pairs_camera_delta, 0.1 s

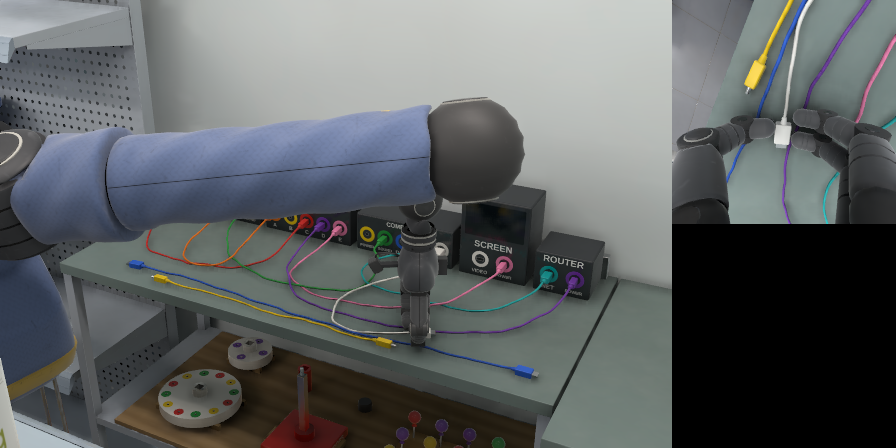R 144 195 1511, 2 90 43, 4 -43 90, 19, tips 0 -22 158, 15 20 160, -15 20 159. Base. Camera 824, -2 -91 -42

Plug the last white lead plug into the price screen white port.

position x=+0 y=+1 z=+0 rotation rx=-0.1 ry=+0.0 rz=+0.0 grip=-7 thumb thumb_x=+0 thumb_y=+3 thumb_z=+0 index index_x=+0 index_y=-5 index_z=+0 middle middle_x=+0 middle_y=-4 middle_z=+0 | base forward=+0 left=+0 turn_left=+0.0
